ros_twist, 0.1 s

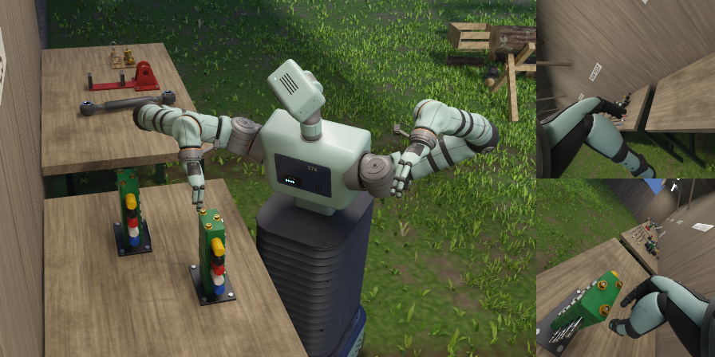R 525 -141 251, 2 -2 -100, 77 64 0, 14, tips 13 20 105, 13 57 105, 5 36 63. L 421 362 399, 33 0 -94, -94 0 -33, 81, tips 13 11 103, 20 -88 105, 5 -90 105. Base. Camera 1702 627 1157, -78 -37 -51, -45 89 4

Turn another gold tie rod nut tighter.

right_twist: {linear: {x: -0.003, y: 0.002, z: 0.120}, angular: {x: 0.00, y: 0.00, z: 0.00}}
right_gripper: {position: 0.027}
right_thumb: {thumb_x: 0.000, thumb_y: -0.038, thumb_z: 0.000}
right_index: {index_x: 0.000, index_y: 0.034, index_z: 0.000}
right_middle: {middle_x: 0.000, middle_y: 0.000, middle_z: 0.000}
left_twist: {linear: {x: 0.000, y: 0.000, z: 0.000}, angular: {x: 0.00, y: 0.00, z: 0.00}}
left_gripper: {position: 0.081}
left_thumb: {thumb_x: 0.000, thumb_y: 0.000, thumb_z: 0.000}
left_index: {index_x: 0.000, index_y: 0.000, index_z: 0.000}
left_middle: {middle_x: 0.000, middle_y: 0.000, middle_z: 0.000}
cmd_vel: {linear: {x: 0.000, y: 0.000}, angular: {z: 0.00}}
